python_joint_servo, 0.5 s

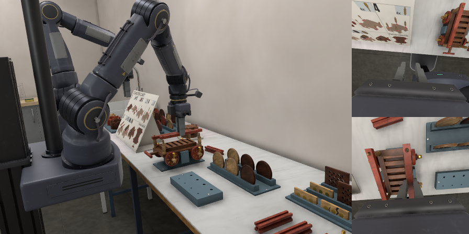R joints -19 44 8 99 -31 51 49, 441 -29 147, -1 0 -100, -1 -100 0, 15. L joints 64 -10 59 119 -12 65 0, 319 264 292, 0 0 -100, -1 -100 0, 26. Torso joints 563. Base. Camera -44 -1048 440, 41 89 -20, 90 -43 -8
right.servo_j([-0.335, 0.772, 0.148, 1.733, -0.546, 0.886, 0.860])
right.gripper.move(0.015)
left.servo_j([1.110, -0.181, 1.030, 2.072, -0.214, 1.140, -0.004])
left.gripper.move(0.026)
torso.move(0.563)
base.move(0.000, 0.000, 0.000)

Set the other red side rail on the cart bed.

right.servo_j([-0.332, 0.799, 0.139, 1.734, -0.554, 0.860, 0.864])
right.gripper.move(0.000)
